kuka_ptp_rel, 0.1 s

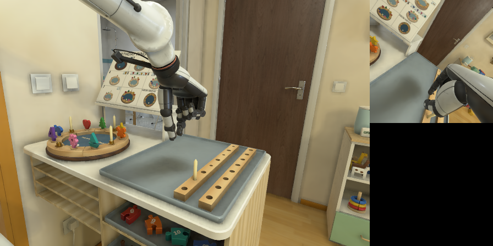R joints 16 -11 125 14 35 -41, 554 -64 155, 5 1 -100, 100 0 5, 5, tips 21 47 177, 22 85 178, 8 62 105, -14 57 94, -30 56 84. Torso joints 387. Base. Camera 53 -385 326, 84 49 -24, 51 -86 4

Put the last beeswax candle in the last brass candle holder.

PTP_REL {A1 3.13, A2 1.22, A3 -0.44, A4 3.25, A5 0.77, A6 -5.75}
GRIP(5.3)
